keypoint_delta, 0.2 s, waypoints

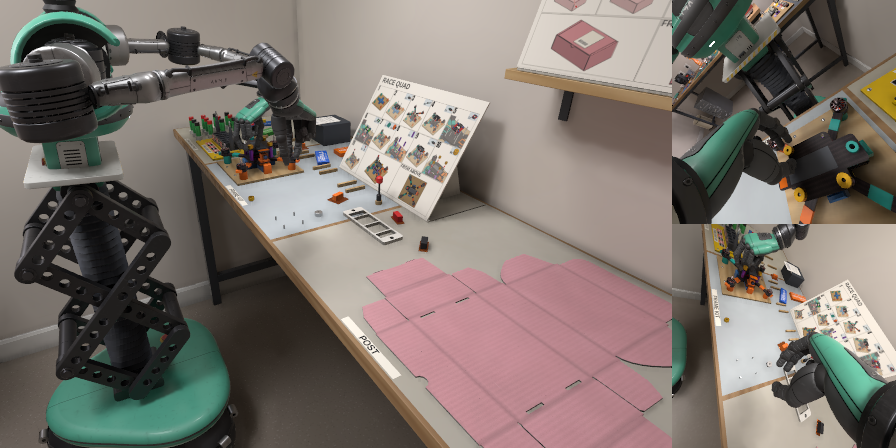R -99 308 888, 1 100 1, 22 -1 98, 23, tips 15 28 124, 23 66 125, 6 66 125, -10 41 66, -21 39 60. L -254 404 1262, 0 100 -1, 84 0 54, 25, tips 15 -26 124, 24 -66 126, 6 -66 125, -10 -40 65, -21 -39 59. Base. Camera 494, 0 47 88, 100 1 0

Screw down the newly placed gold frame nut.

R500500501500500495502500503t500500500i500500500m500500500r500500499l500500500 L501502501491499517506499488t500503501i500500500m500500499r500500501l500500500 B500500500
